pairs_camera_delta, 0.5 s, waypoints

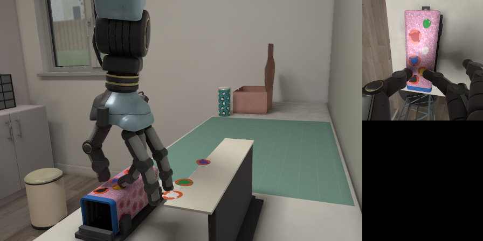R -125 111 606, -9 96 27, 92 18 -34, 21, tips 0 -34 175, 30 95 176, 0 10 177, -30 95 176. Camera 341, -4 -98 -22

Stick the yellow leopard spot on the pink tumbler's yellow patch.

position x=-17 y=+3 z=+7 rotation rx=+0.0 ry=-0.1 rz=+0.1 grip=+3 thumb thumb_x=+0 thumb_y=+0 thumb_z=+0 index index_x=+0 index_y=+0 index_z=+0 middle middle_x=+0 middle_y=+3 middle_z=+2 ring ring_x=+0 ring_y=+0 ring_z=+0
